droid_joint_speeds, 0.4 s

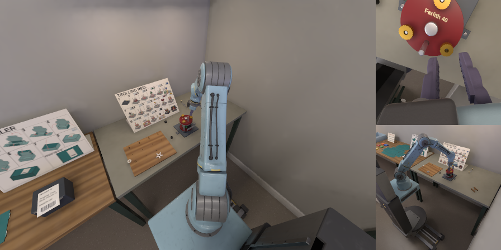R joints 41 37 7 95 -3 52 -92, 531 -300 956, 18 12 -98, 58 -82 1, 26. Torso joints 520. Base. Camera 5 135 1511, 57 -44 -70, -61 -79 0

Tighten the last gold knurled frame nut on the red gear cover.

[0.11, 0.12, 0.24, -0.18, -0.58, 0.34, -1.07, 0.65, 0.000, 0.000, 0.000, 0.000]
